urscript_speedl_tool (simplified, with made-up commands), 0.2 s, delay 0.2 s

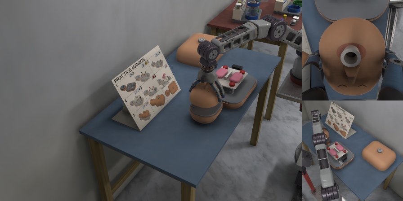R 234 956 1322, 4 100 7, 82 1 -57, 126, tips 18 -79 143, 18 79 144, -18 79 143, -18 -80 143. Base. Camera 1108, -3 60 80, 100 5 0

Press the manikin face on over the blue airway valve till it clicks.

speedl(in_tool([0.001, 0.003, 0.001, 0.00, 0.00, 0.00]), a=5)
rq_move(0)
set_thumb([0.000, 0.000, 0.000])
set_index([0.000, 0.000, 0.000])
set_middle([0.000, 0.000, 0.000])
set_ring([0.000, 0.000, 0.000])
set_base([0.000, 0.000, 0.00])
